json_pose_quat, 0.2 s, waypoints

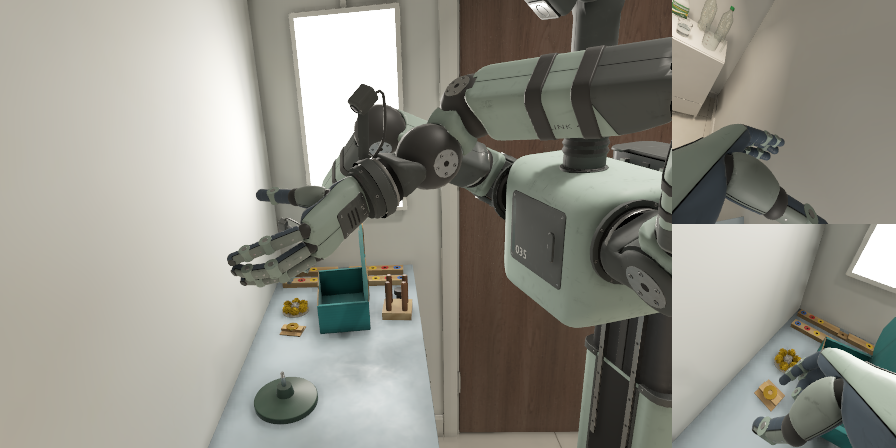R 502 -436 196, 55 9 -83, -20 -95 -23, 28, tips 13 11 104, 12 67 105, 5 37 63, -8 34 55. L 572 185 555, 90 -42 -11, -35 -85 39, 81, tips 13 10 103, 18 -89 104, 3 -89 105, -11 -90 102. Base. Camera 569 666 720, -16 -93 -34, -98 20 -8
{"right": {"position": [0.502, -0.436, 0.196], "rotation": [0.083, -0.948, 0.129, -0.279], "gripper": 0.028, "thumb": [0.013, 0.011, 0.104], "index": [0.012, 0.067, 0.105], "middle": [0.005, 0.037, 0.063], "ring": [-0.008, 0.034, 0.055]}, "left": {"position": [0.572, 0.185, 0.555], "rotation": [0.270, 0.744, -0.011, 0.611], "gripper": 0.081, "thumb": [0.013, 0.010, 0.103], "index": [0.018, -0.089, 0.104], "middle": [0.003, -0.089, 0.105], "ring": [-0.011, -0.090, 0.102]}, "base": [0.000, 0.000, 0.000]}

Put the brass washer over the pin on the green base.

{"right": {"position": [0.501, -0.484, 0.116], "rotation": [-0.011, -0.958, 0.203, -0.202], "gripper": 0.029, "index": [0.013, 0.067, 0.105], "ring": [-0.009, 0.034, 0.055]}, "left": {"rotation": [0.270, 0.743, -0.011, 0.612]}, "base": [0.000, 0.000, -0.001]}
